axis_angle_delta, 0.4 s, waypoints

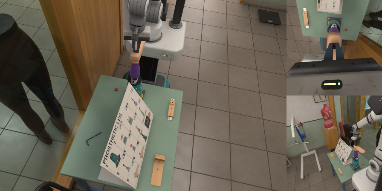R 380 -20 399, 0 -1 -100, 17 -99 1, 8. Base. Camera 1109 108 1105, -56 -5 -82, -19 98 6

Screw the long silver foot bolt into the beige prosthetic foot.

position: 0.0 0.0 -0.1; rotation: 0.08 1.00 -0.01 0.4; gripper: 2.3
